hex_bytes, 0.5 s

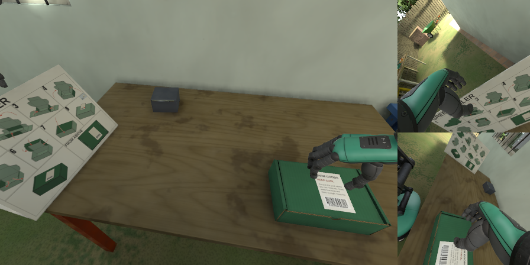R 304 365 216, 0 100 0, -88 0 47, 55, tips 15 12 124, 21 82 125, 4 81 125, -12 82 121, -27 85 109. L -546 245 433, 9 100 -3, 97 -9 -24, 50, tips 15 -14 124, 21 -80 125, 4 -79 126, -13 -79 122, -27 -82 110. Base. Head 0 40. Camera 1334, 0 71 71, 100 0 0

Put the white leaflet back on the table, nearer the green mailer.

8008008008008008006D880080080080080080080080080080080080080080080086378EA3D7FC7FE82E7B3800800800800800800800800800800800800800800800800804800800800
